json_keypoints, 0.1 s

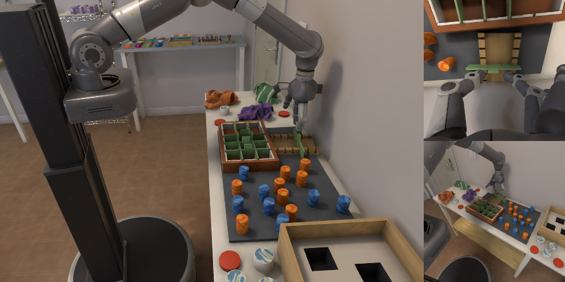R 729 -117 945, -1 0 -100, 35 94 0, 37, tips 0 -32 176, 30 124 157, 0 29 178, -30 121 160. Camera 198 -930 1453, 20 82 -53, 97 -26 -4
{"arm": {"points": [730.3, -116.8, 1065.4, 719.4, -143.9, 945.6, 739.5, -90.3, 945.3], "thumb": [0.0, -31.6, 175.8], "index": [30.3, 124.4, 157.0], "middle": [0.0, 28.9, 177.7], "ring": [-30.3, 121.3, 160.1]}}

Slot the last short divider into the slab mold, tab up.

{"arm": {"points": [740.5, -122.9, 1059.3, 732.5, -150.6, 939.3, 749.8, -96.1, 939.2], "thumb": [0.0, -31.0, 175.7], "index": [30.3, 124.5, 156.9], "middle": [0.0, 28.2, 177.6], "ring": [-30.3, 126.3, 156.1]}}
